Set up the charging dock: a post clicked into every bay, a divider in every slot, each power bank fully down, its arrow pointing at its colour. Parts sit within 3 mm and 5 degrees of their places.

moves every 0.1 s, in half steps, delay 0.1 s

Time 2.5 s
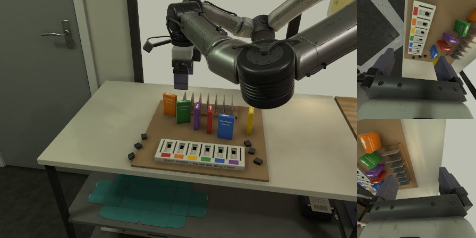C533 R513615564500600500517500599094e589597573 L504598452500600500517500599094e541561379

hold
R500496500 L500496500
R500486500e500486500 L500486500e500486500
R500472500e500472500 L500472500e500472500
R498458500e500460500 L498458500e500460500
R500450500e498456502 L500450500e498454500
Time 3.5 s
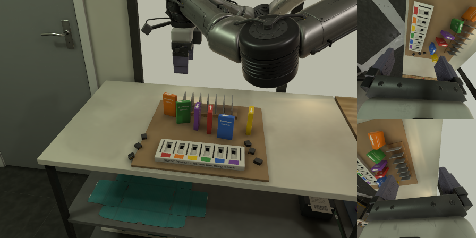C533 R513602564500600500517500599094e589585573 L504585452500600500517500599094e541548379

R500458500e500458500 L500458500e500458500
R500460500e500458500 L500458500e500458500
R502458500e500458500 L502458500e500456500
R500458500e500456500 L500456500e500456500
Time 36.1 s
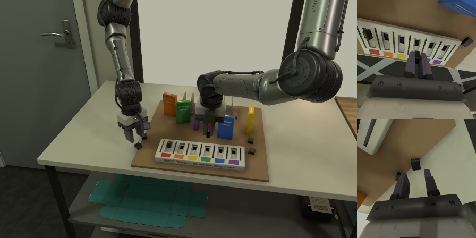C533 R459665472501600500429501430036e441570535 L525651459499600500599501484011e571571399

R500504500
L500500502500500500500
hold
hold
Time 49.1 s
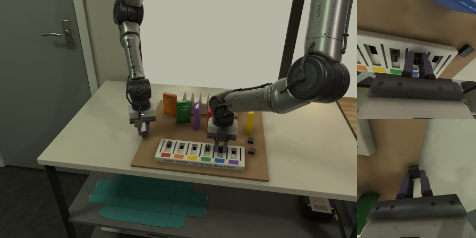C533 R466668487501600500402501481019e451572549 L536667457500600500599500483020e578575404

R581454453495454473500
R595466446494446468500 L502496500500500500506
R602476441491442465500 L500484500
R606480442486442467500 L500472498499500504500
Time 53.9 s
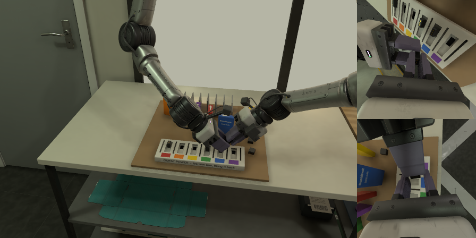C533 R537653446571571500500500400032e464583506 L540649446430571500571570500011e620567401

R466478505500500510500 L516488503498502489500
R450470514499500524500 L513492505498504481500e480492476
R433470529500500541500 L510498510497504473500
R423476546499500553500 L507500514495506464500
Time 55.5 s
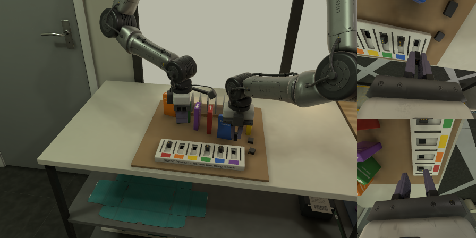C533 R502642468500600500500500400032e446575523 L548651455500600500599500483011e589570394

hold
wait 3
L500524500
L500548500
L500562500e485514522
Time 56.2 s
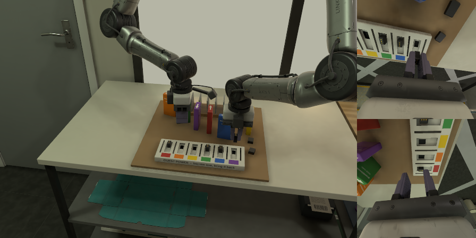C533 R502642467500600500501500400032e446575523 L548654455500600500599500484011e589570395

L500560500
L500546500
L500526500
L502512500
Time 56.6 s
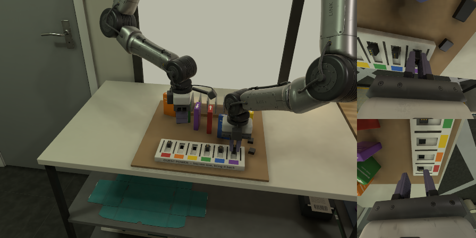C533 R502642468500600500501500400032e446575523 L548665455500600500599500483011e587573400

L502506498
L500504500
L496502501
L498504502
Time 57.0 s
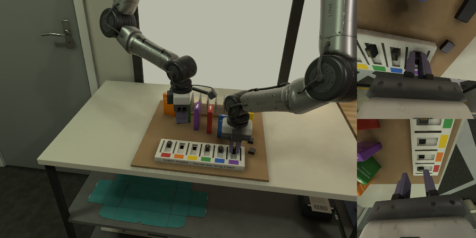C533 R502642468500600500501500400032e446575523 L548666455500600500599500483011e587573400

L500502500
hold
hold
L500506500
L500512500
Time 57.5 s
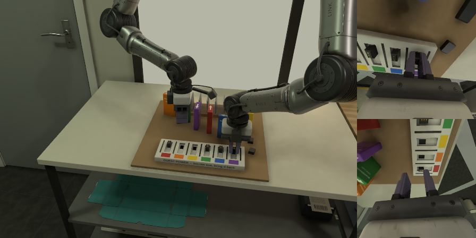C533 R502642468500600500501500400032e446575523 L547666455500600500599500483011e586574401

L502516500
L502520500
hold
hold
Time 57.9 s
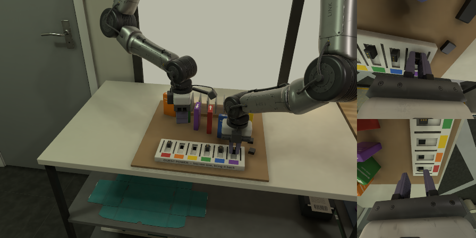C533 R502642467500600500501500400032e446575523 L547667455500600500599500483011e586574401

L500510500
L500504500500500500513
L500502500
hold
hold
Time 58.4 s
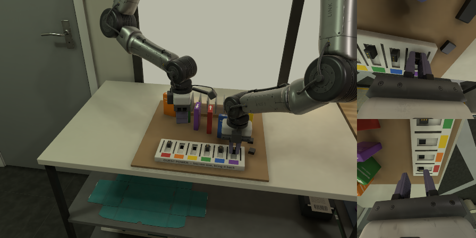C533 R502642468500600500501500400032e446575523 L547667455500600500599500483011e587574401

hold
hold
L502498500500500500512
L500488500
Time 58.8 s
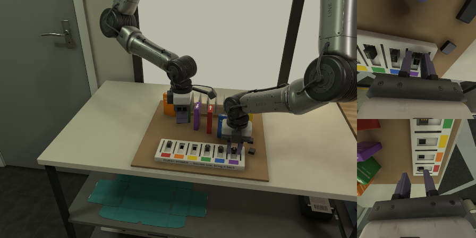C533 R502642468500600500501500400032e446575523 L547667455500600500599500483024e587574401

L502476502
L512466511500502500500
L528462524500506500500
L550476545500512500500
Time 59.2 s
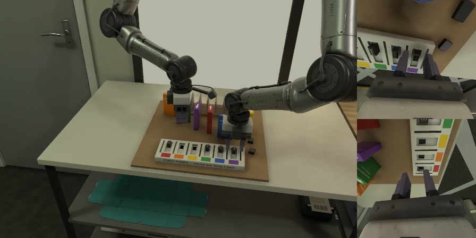C533 R502642467500600500501500400032e446575523 L548663456500600500599500483036e588573399

L567496561500514500500
L570516565500514500500
L558528555500514500500e536522544
L534530531e527518538
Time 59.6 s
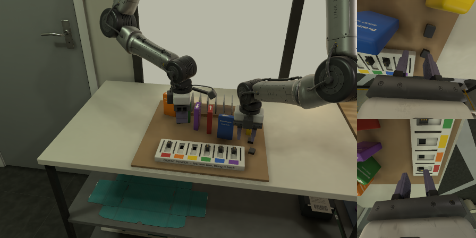C533 R502642468500600500501500400032e446575523 L561661467500600500597500474036e594575403

L518526514500504500500e514510523
L502516502500502500500e500504510
hold
hold
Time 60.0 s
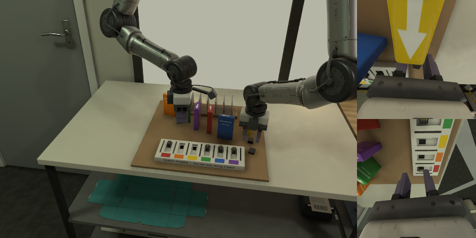C533 R502642467500600500501500400032e446575523 L565666471500600500595500470036e597578409

L502500498
hold
hold
hold
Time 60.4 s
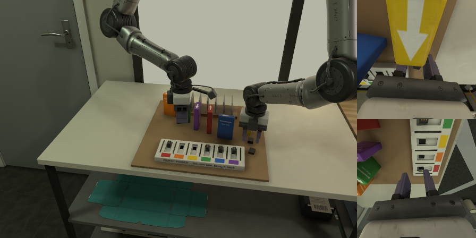C533 R502642468500600500501500400032e446575523 L565666471500600500595500470036e597577409

L500510500
L500520498
L500526500
L500524500
L500520500
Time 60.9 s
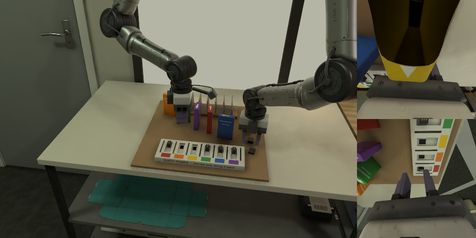C533 R502642468500600500501500400032e446575523 L565670471500600500595500470036e597578410

L500512500
L500506500
hold
hold
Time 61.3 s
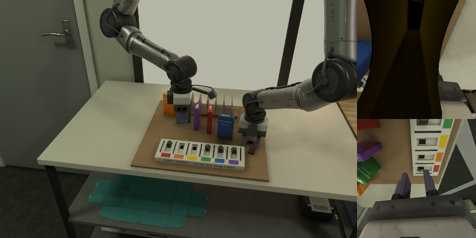C533 R502642468500600500501500400032e446575523 L565673471500600500595500470036e596579412

L498500500500500500464
hold
hold
hold
hold
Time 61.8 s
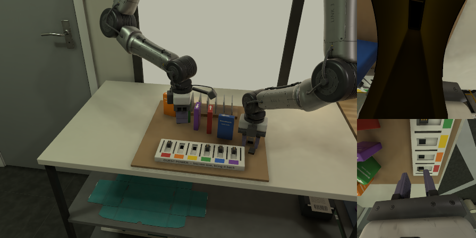C533 R502642468500600500501500400032e446575523 L565673471500600500595500470029e596579412

hold
hold
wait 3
L502488500
R502500502498500500497 L500474500502498500500
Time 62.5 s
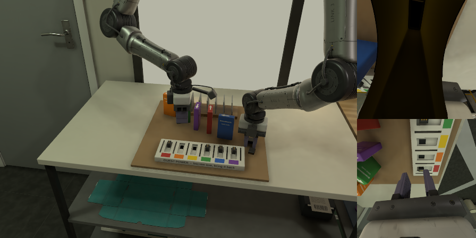C533 R502642468500600500501500400032e446575523 L565672471500600500595500470019e596579412

R513496505496498499500 L496454499511488504500
R527488509491496496500 L492438500523478507500
R549480512477488493500 L484422499537468509500
R566472517462482488500 L472414498547462510500
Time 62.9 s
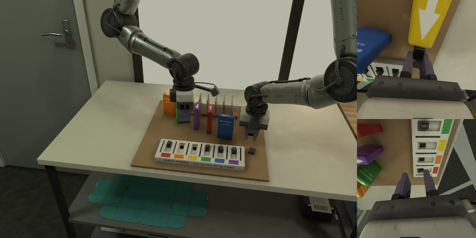C533 R506640469502600495503495400029e446575524 L564662471496599511598506480019e601576406

R581464523450478486500 L458412494554458507500e533454437
R589460526444476487500 L451416490554460505500e519454438
R595458525441476488500 L444420485555462501500
R594460521443478490500 L442430484553464499500
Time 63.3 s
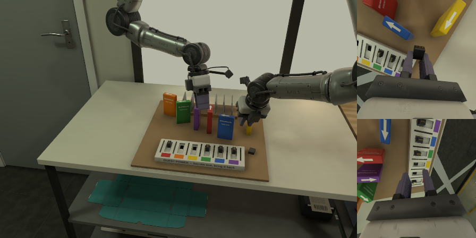C533 R523633473514591462516460410029e449575534 L556644470485589543599511512019e608567394

R587470512446480493500 L446452485546470497500
R575482503456484497500 L454476487537478497500
R551500492472490498500 L471504490525488497500
R528512483 L483520493513494496500
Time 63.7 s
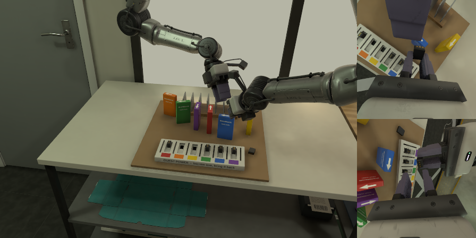C533 R540628475524573436524432431029e457577543 L545636467476573564594502533019e604560385

R507512485496500499500 L495518497504496499500
hold
L504502501500500500500
L500500500
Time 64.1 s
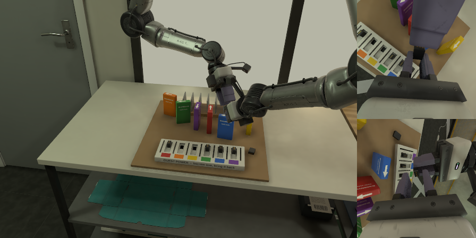C533 R542629473525571434524429434029e461578542 L544639466475571566594500535019e599560383

hold
hold
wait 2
R501508494
R504514489
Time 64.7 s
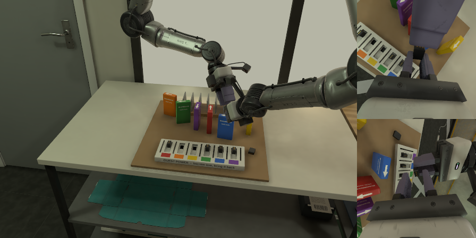C533 R542629473525571434524429434029e460578542 L544639466475571566594500535019e598560383

R506516483
R506516483
R505514487
R504510493
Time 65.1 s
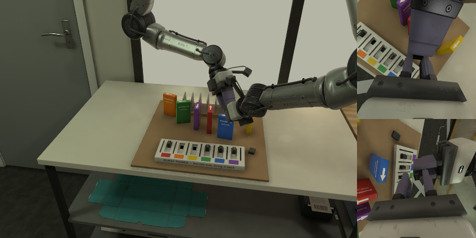C533 R543632470525571434524429434029e462579539 L544639466475571566594500535019e598560383

hold
R500502498
R500500500500500500471
R500500500
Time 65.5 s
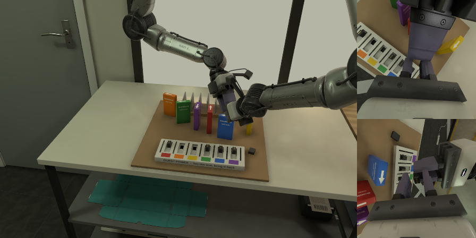C533 R543634469525571434524429434029e463580539 L544639466475571566594500535019e598560383

hold
hold
hold
hold
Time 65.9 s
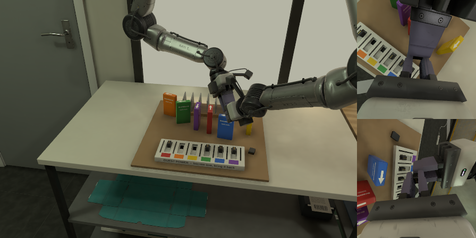C533 R543634469525571434524429434011e463580539 L544639466475571566594500535019e598560383

hold
hold
L500500500500500500513
hold
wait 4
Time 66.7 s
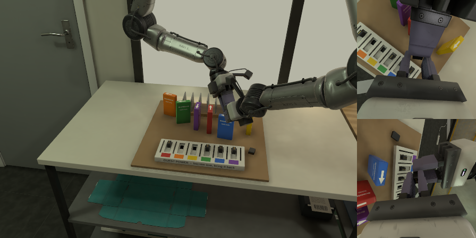C533 R543634469525571434524429434011e463580539 L544639466475571566594500535031e598560383

R497494504500500502500 L503494495500500500504
R491486513500498502500 L507484487
R476486516504492509500 L514484480496504501500
R453496509514480523500 L524496480485510503500
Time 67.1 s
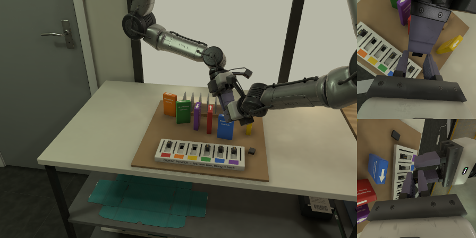C533 R542632470524571434525429434011e462579540 L545637465475571566594500535036e599558382

R435510497521468537500e435488440 L535518487472520507500
R423522487526456544500 L546540495458530508500
R418530481532448545500 L546556503449538508500
R415534479534444544500 L547564510445544507500
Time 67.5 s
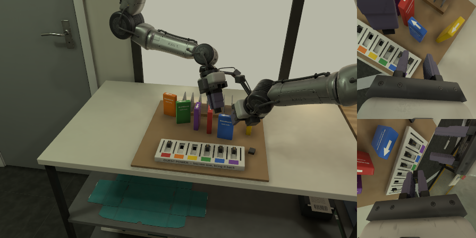C533 R531634471519583448553446434011e450577530 L552640462480581555597509521036e606559384

R417538477537442540500 L545566509446546503500
R419540477538440534500 L545568509445548499500
R425540477539442528500 L540564506450548496500
R431542480536446524500 L533560507455546493500
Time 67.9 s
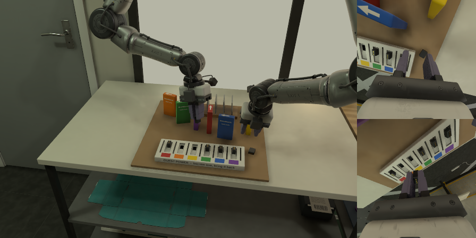C533 R514641466509597477587481455011e439571509 L561654464491596525598513484036e605567394

R450540486529456516500 L524552503465534491500
R469536492518474510500 L514540501479522494500
R486526497509488504500 L508524500491510496500e496512522
R496512497 L504510499
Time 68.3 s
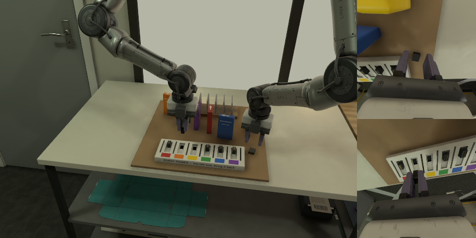C533 R503649463500600499598499481011e436566494 L566665465499600502591502458036e598574402

hold
R500500500 L498500500500500500500
hold
hold
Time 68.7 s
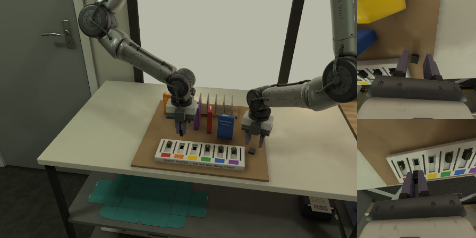C533 R502651463500600500599500483011e437566493 L567666464500600500590500457036e598575404

hold
hold
R500522500 L500510502500502500500
R500546500 L500520502500504500500
R500560500 L500526502
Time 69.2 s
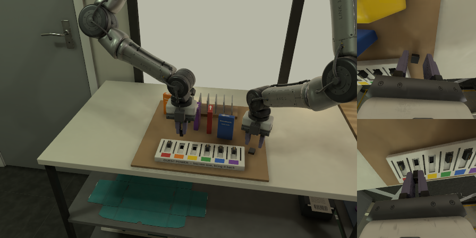C533 R502652463500600500599500483011e437567493 L567667464500600500590500456036e598575404

R500558500 L500526500
R500544500 L500520498
R500526500 L500514500500500500464
R498512500
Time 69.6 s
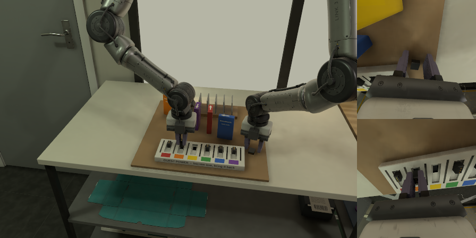C533 R502664463500600500599500483011e443570493 L567672464500600500589500455036e597576406

R496506501
R502504502
R504502501
hold
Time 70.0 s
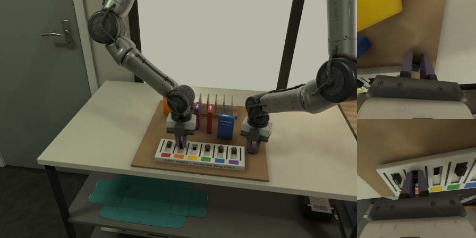C533 R502666463500600500599500483011e443571493 L567673465500600500589500455019e597577407

R500502500
hold
hold
hold
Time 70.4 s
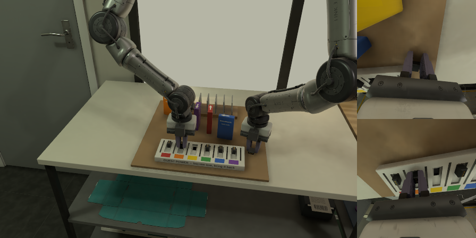C533 R502666463500600500599500483011e444571493 L567672465500600500589500455019e597577407

R500506500
R500512500
R500514500
R500516500
R500518500
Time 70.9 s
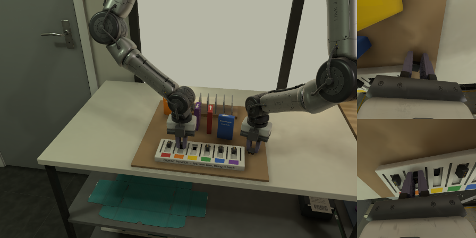C533 R502667463500600500599500483011e444571493 L567672465500600500589500455019e597577407

hold
hold
R500510500
R500502500500500500513
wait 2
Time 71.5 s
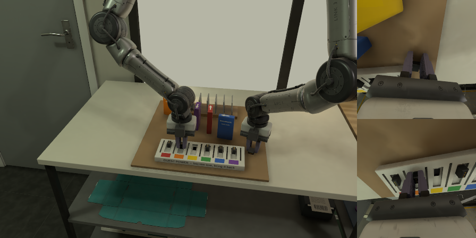C533 R502667463500600500599500483011e444571493 L567673465500600500589500455019e597577407

R500500500
L500498500
L500486500
L498470500500504502500
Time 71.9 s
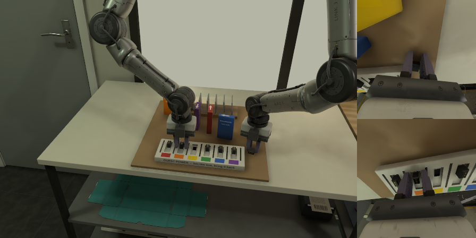C533 R502667463500600500599500483024e444571493 L567672465500600500589500455019e597577407

L494444501500518512500e529484479
R500498500500500500506 L485422501498532522500e538478471
R502484500 L474408505496544532500e540478471
R502466500501498496500 L456404505491550537500e529480475
